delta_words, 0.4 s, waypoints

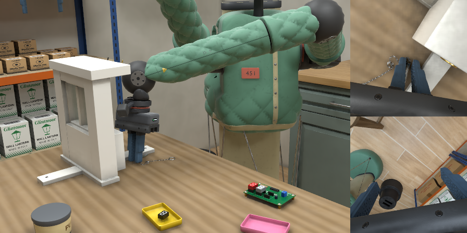R -450 32 1462, 0 100 0, -100 0 1, 110. L -119 407 1023, -9 98 -15, -83 0 55, 11. Camera 421, -1 28 96, 100 4 0

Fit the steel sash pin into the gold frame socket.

R right 0 tipaway 0 L down 2 tipaway 0 close 11
